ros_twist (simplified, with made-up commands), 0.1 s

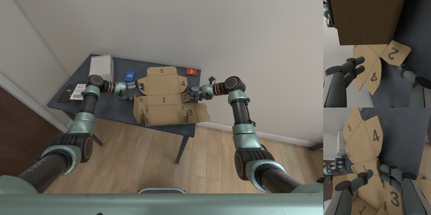R 629 -160 849, 36 67 -65, 2 -70 -71, 16, tips 0 -17 145, 12 15 147, -12 17 146. L 650 126 839, 26 -80 -54, -16 52 -84, 73, tips 0 54 146, 12 -36 147, -12 -36 147. Base. Head 0 55. Camera 125 -1 1445, 57 0 -82, 0 -100 0

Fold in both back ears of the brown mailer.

right_twist: {linear: {x: -0.008, y: 0.056, z: 0.069}, angular: {x: -0.13, y: 0.77, z: -0.06}}
right_gripper: {position: 0.036}
right_thumb: {thumb_x: 0.000, thumb_y: 0.000, thumb_z: 0.000}
right_index: {index_x: 0.000, index_y: 0.000, index_z: 0.000}
right_middle: {middle_x: 0.000, middle_y: 0.000, middle_z: 0.000}
left_twist: {linear: {x: -0.001, y: 0.006, z: -0.021}, angular: {x: 0.14, y: 0.05, z: -0.11}}
left_gripper: {position: 0.036}
left_thumb: {thumb_x: 0.000, thumb_y: -0.144, thumb_z: -0.024}
left_index: {index_x: 0.000, index_y: 0.112, index_z: -0.025}
left_middle: {middle_x: 0.000, middle_y: 0.112, middle_z: -0.025}
cmd_vel: {linear: {x: 0.000, y: 0.000}, angular: {z: 0.00}}
head: {pan: 0.00, tilt: 0.00}
